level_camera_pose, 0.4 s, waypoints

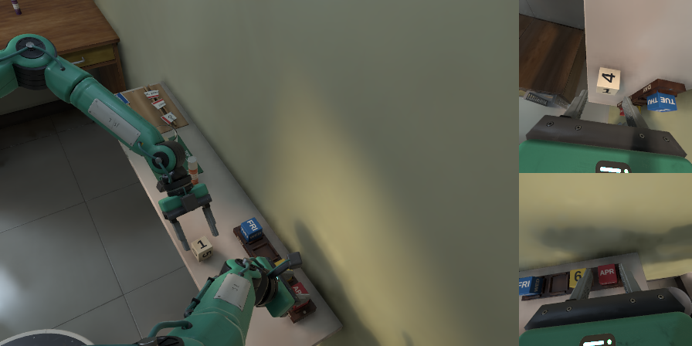R 132 798 405, 61 70 37, 52 -1 -85, 51. L -85 833 540, 40 71 -59, 83 0 56, 66. Camera 894, 5 74 67, 100 -7 0
R533699351561570537552499415051 L479708385540571441583500556066

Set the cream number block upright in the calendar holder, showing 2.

L479714385540571441583500556066
